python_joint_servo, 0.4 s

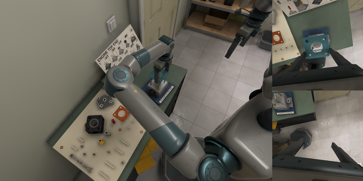R joints 159 -16 130 133 35 51 109, 353 -401 327, 0 0 -100, 0 -100 0, 128. L joints 107 11 -104 97 -74 78 95, 558 -38 196, 0 0 -100, 21 -98 0, 103. Torso joints 742. Base. Camera 168 412 988, 44 -27 -86, -62 -78 -6
right.servo_j([2.777, -0.278, 2.265, 2.322, 0.606, 0.882, 1.909])
right.gripper.move(0.128)
left.servo_j([1.872, 0.188, -1.808, 1.692, -1.291, 1.361, 1.653])
left.gripper.move(0.103)
torso.move(0.742)
base.move(0.000, 0.000, 0.000)

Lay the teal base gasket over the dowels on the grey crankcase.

left.servo_j([1.844, 0.185, -1.826, 1.699, -1.323, 1.337, 1.660])
left.gripper.move(0.101)
